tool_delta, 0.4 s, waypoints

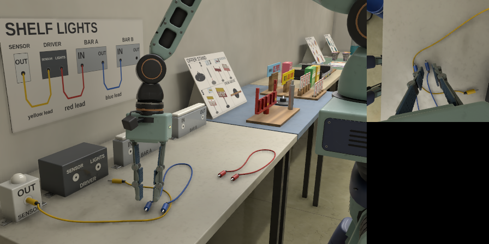R -83 379 759, -3 98 -17, -99 0 17, 28. Base. Camera 1200, 0 27 96, 100 0 0

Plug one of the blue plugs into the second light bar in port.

R498499519501500500500 B500500500
